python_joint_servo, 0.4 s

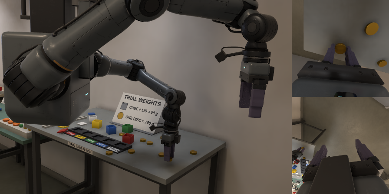R joints 132 6 -135 64 -77 54 136, 591 -152 420, 0 0 -100, 0 -100 0, 94. L joints 73 66 -96 107 -71 -13 105, 401 371 42, 0 0 -100, 40 92 0, 35. Torso joints 480. Base. Camera 363 -933 595, -6 98 -20, 100 7 5
right.servo_j([2.312, 0.111, -2.355, 1.122, -1.350, 0.941, 2.382])
right.gripper.move(0.094)
left.servo_j([1.275, 1.159, -1.673, 1.871, -1.246, -0.225, 1.840])
left.gripper.move(0.035)
torso.move(0.480)
base.move(0.000, 0.000, 0.000)

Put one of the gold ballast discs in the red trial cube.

left.servo_j([1.316, 1.400, -1.620, 2.022, -1.316, -0.166, 1.782])
left.gripper.move(0.025)
